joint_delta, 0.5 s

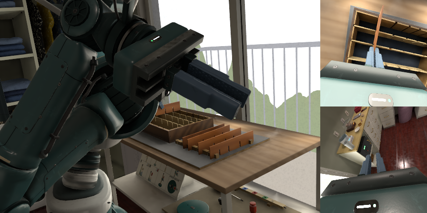R joints 116 145 -51 138 -100 90 44, 124 -575 404, 59 -65 -48, -81 -53 -26, 15. L joints 52 102 -72 86 -80 43 -1, 383 661 115, 46 12 -88, 26 -97 0, 2. Torso joints 387. Base. Camera -31 -857 479, 25 94 -23, 95 -28 -11

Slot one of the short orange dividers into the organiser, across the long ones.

R500500500500500500501500 L495490495492498490500498 B500500500
